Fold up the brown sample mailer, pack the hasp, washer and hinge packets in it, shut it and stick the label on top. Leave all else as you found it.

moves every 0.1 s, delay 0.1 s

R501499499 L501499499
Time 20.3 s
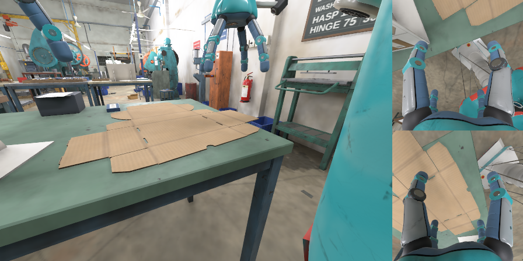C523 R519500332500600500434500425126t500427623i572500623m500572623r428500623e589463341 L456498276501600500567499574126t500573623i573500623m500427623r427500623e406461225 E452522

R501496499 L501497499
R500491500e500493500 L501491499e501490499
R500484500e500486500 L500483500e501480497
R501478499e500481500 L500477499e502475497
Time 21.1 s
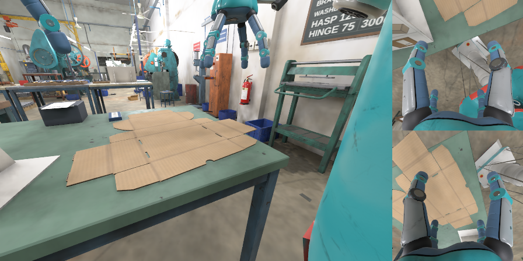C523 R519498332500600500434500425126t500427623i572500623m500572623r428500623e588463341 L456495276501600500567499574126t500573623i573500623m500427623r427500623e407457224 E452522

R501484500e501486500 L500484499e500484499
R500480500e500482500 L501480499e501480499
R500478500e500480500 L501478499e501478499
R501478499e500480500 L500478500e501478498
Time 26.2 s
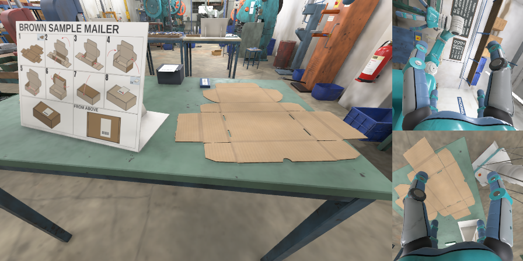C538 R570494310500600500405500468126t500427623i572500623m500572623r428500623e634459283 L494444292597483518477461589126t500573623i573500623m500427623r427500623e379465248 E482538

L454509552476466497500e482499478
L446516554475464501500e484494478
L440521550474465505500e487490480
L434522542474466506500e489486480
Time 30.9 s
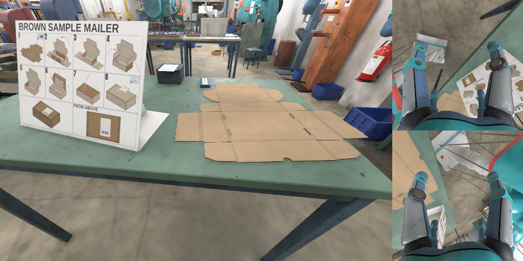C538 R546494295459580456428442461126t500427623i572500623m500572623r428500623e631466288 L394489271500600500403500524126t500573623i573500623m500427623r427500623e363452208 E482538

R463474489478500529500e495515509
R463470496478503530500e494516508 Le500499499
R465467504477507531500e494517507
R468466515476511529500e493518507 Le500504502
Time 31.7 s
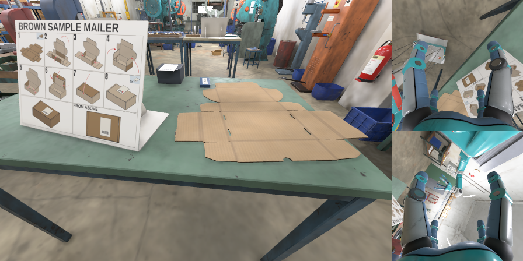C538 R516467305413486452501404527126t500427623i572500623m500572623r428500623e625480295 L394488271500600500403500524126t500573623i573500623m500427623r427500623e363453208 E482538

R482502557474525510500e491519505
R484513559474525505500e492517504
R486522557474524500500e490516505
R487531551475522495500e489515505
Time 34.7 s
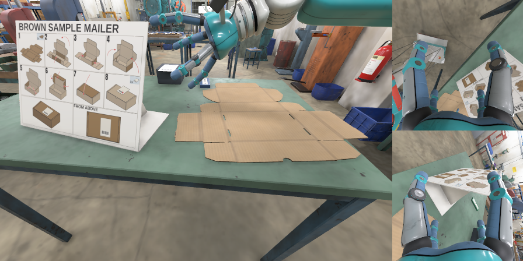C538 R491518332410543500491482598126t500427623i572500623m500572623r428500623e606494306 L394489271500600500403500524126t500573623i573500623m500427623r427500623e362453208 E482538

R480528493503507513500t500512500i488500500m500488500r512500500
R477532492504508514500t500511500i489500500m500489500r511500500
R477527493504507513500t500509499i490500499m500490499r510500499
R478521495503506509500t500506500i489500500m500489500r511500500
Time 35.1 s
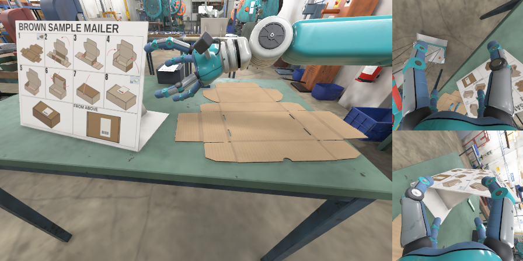C538 R481530330404525511505477597107t500440623i560500623m500560623r440500624e600509302 L394489271500600500403500524126t500573623i573500623m500427623r427500623e362453208 E482538

R479516496501504506500t500506500i489500500m500489500r511500500e481527492
R479510498501502503500t500505500i488500500m500488500r512500500e479522494
R479507500t500506500i489500500m500489500r511500500e479514498
R479503503t500507500i489500500m500489500r511500500e478506502
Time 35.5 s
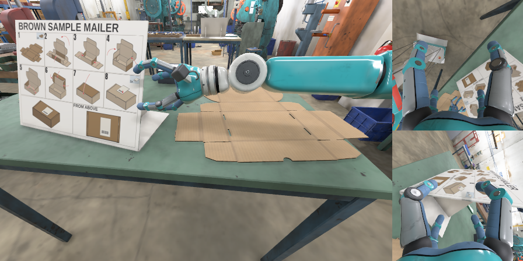C538 R472535330403519515510476596087t500447623i547500623m500547623r453500623e592518300 L394489271500600500403500524126t500573623i573500623m500427623r427500623e362453208 E482538

R480503503t500508500i488500500m500488500r512500500e479504503
R484502503t500509500i488500500m500488500r512500500e483502503
R489501502t500509500i488500500m500488500r512500500e488501503
R495499501t500511500i489500500m500489500r511500500e494500502
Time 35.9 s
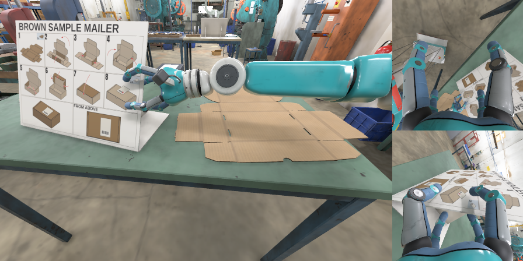C538 R465536331403520515510476596064t500457623i534500623m500534623r466500623e584519301 L394489271500600500403500524126t500573623i573500623m500427623r427500623e363453208 E482538

Rt500512500i494500500m500494500r506500500e498500500
Rt500512500i496500500m500496500r504500500
Rt500503499i494500498m500494498r506500498
Rt500511497i480500493m500480493r520500493
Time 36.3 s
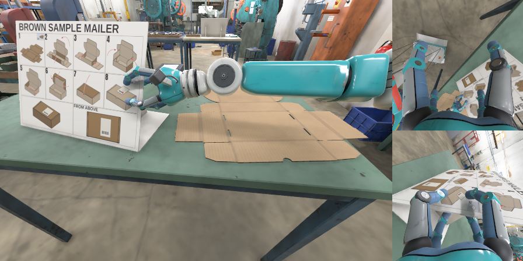C538 R464537332403520515510476596044t500469623i527500623m500527623r473500623e584519301 L394489271500600500403500524126t500573623i573500623m500427623r427500623e362453208 E482538

Rt500507500i493500500m500493500r507500500
R500498499t500510500i498500501m500498501r502500501
Rt500509501i506500503m500501503r499500503
Rt500504499i493500498m500493498r507500498
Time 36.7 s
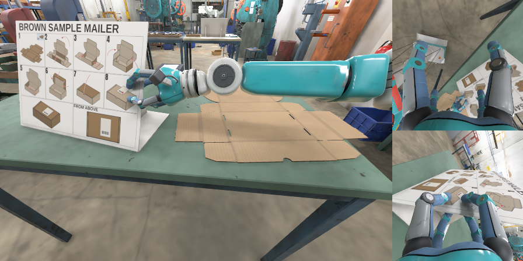C538 R464537332403520515510476596027t500479623i520500623m500519623r481500623e584519301 L394489271500600500403500524126t500573623i573500623m500427623r427500623e362453208 E482538

Rt500514493i476500488m500476488r524500488
Rt500501499i498500499m500498499r502500499
Rt500509496i489500494m500490494r510500494
Rt500511495i485500490m500486490r515500490
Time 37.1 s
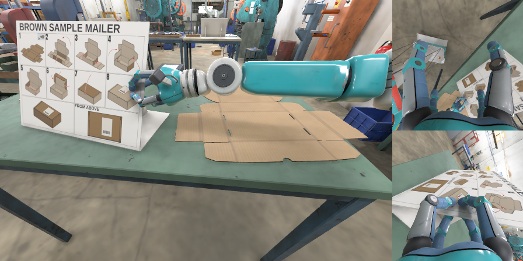C538 R464537331403520515510476596010t500486620i512500620m500509619r491500619e584519301 L394489271500600500403500524126t500573623i573500623m500427623r427500623e362453208 E482538

Ri483500489m500484489
Rt500510495i484500489m500485490r515500490
Rt500509494i482500487m500483488r517500488
Rt500510494i481500487
Rt500510493i481500486m500482487r518500487
Rt500511493i480500486m500481486r519500486
Ri479500485
R498499499t500512492i479500484m500480485r520500485
R488499500500497500500i478501483m500479484r521501484e487505499
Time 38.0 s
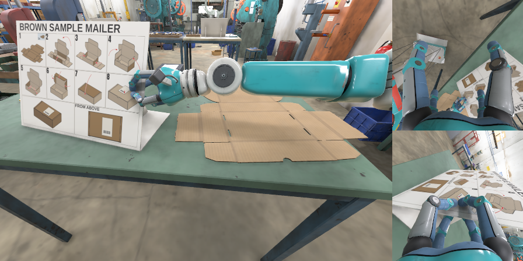C538 R464537332403520515510476596003t500491618i510500619m500507618r493500618e584519301 L394489271500600500403500524126t500573623i573500623m500427623r427500623e362453208 E482538

R476499500500495500500e474509497
R470499500500494500500t500514490i476501481m500477482r523501481
R469500500500494500500i475501481m500477481r523501481
R470500500500494500500t500515489i476500481
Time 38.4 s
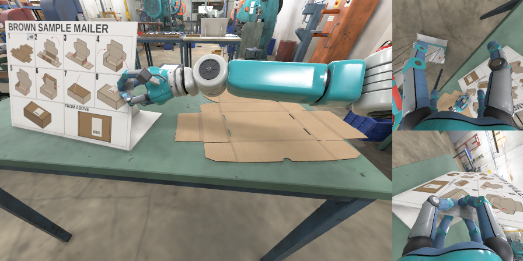C538 R454536332402519508503475597003t500491618i510500619m500507618r493500618e571523299 L394489271500600500403500524126t500573623i573500623m500427623r427500623e363453208 E482538

R470500501499494499500
R470500501499494499500
R472500501500495500500
R482500499500497500500
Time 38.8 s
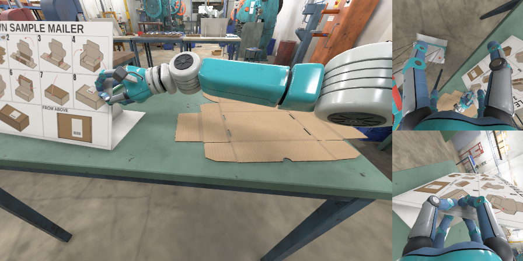C538 R441536333402519500495476597003t500491619i510500619m500507618r493500618e555522297 L394489271500600500403500524126t500573623i573500623m500427623r427500623e362453208 E482538

hold
hold
hold
R494501497500497500500
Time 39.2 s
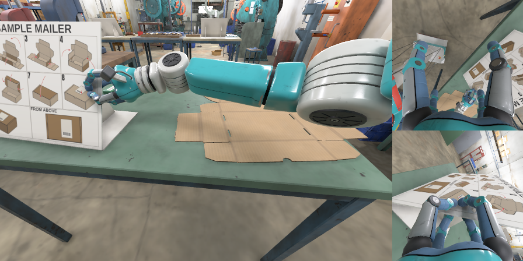C538 R438536333402519498493476597003t500491619i510500619m500507618r493500618e552522297 L394489271500600500403500524126t500573623i573500623m500427623r427500623e362453208 E482538

R486501495500494500500
R481501493500494499500
R481501494500496499500
R482501495
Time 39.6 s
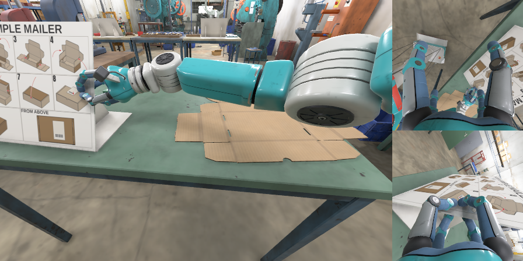C538 R432536331402519492487476596003t500491619i510500619m500507618r493500618e543519295 L394489271500600500403500524126t500573623i573500623m500427623r427500623e362453208 E482538

R482501495
R481501495500501499500
R479501497500502499500
R474501498500503499500
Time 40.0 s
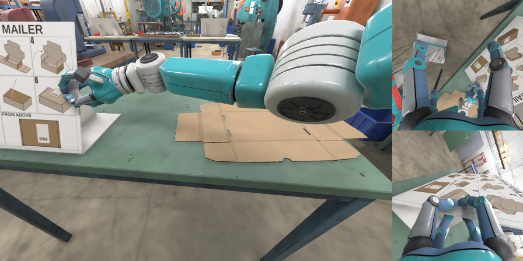C538 R423536329402519492487476596003t500491618i510500619m500507618r493500618e534516293 L394489271500600500403500524126t500573623i573500623m500427623r427500623e362453208 E482538

R471501497500504499500t500514490m500478482r522500482
R480501497t500507495i485500489m500487490r513500490
Rt500491502i504500500m500506501r494500501
Rt500480504i519500504m500521505r479500505
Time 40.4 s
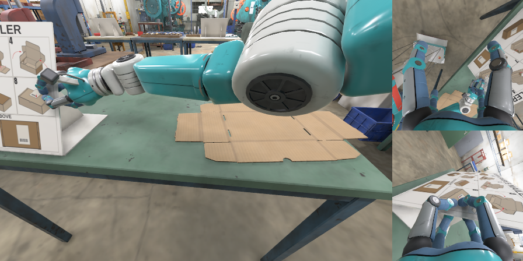C538 R414536328402519495491475596003t500491618i510500619m500507618r493500618e524510289 L394489271500600500403500524126t500573623i573500623m500427623r427500623e363453208 E482538

Rt500478505i522500505m500525506r475500506
Rt500483504i522500505
Rt500494502i510500502m500510502r490500502
Rt500499500i502500500r497500500
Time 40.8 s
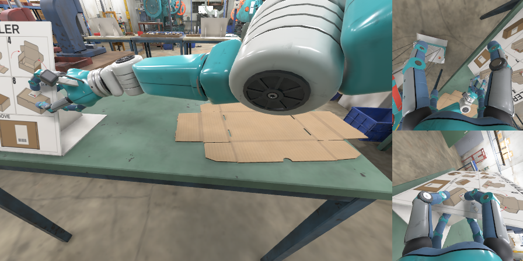C538 R414537328402520496491476597047t500469623i531500623m500529623r471500623e524510289 L394489271500600500403500524126t500573623i573500623m500427623r427500623e363453208 E482538

R502498500
R509496501e518508508
R519495501e533515513
R530493501e543518517
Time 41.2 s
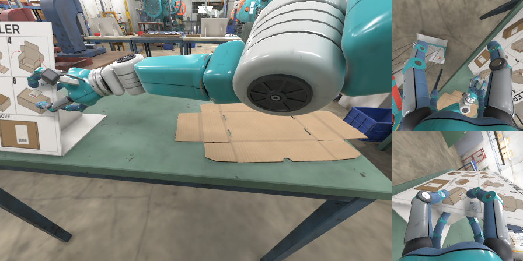C538 R417536329402520496491476597048t500469623i531500623m500531623r470500623e531514293 L394489271500600500403500524126t500573623i573500623m500427623r427500623e363453208 E482538

R534490502e545513517
R533485505500499498500e540500520
R529479508500497495500e532486523
R526470511499494491500e525470528
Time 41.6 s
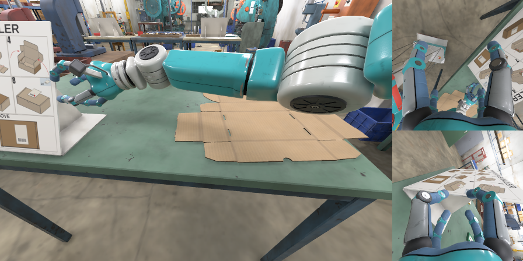C538 R431532330403523495489476597048t500469623i531500623m500531623r470500623e548514302 L394489271500600500403500524126t500573623i573500623m500427623r427500623e362453208 E482538

R525463512498491486500
R525455514498489482500
R523454513498489481500
R514470508499492487500
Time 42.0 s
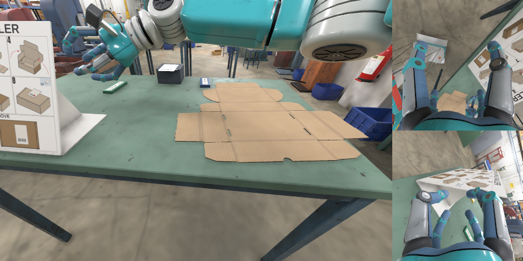C538 R442516335412543482472483594048t500469623i531500623m500531623r470500623e553493313 L394489271500600500403500524126t500573623i573500623m500427623r427500623e362453208 E482538

R505488502
hold
hold
hold
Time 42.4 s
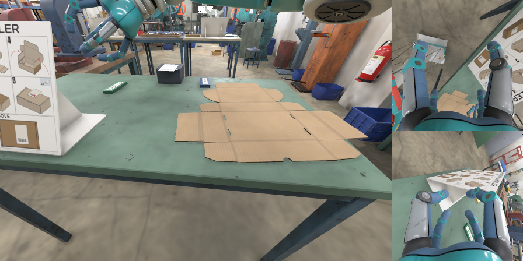C538 R444511336416550477466486593048t500469623i531500623m500531623r470500623e552490313 L394489271500600500403500524126t500573623i573500623m500427623r427500623e362453208 E482538

R500499499t500494502i510500502m500506502r491500502
Rt500481504i530500502m500519503r469500502
Rt500469503i548500497m500533502r452500496
Rt500465498i550500488m500536498r449500488
Ri535500487r464500487
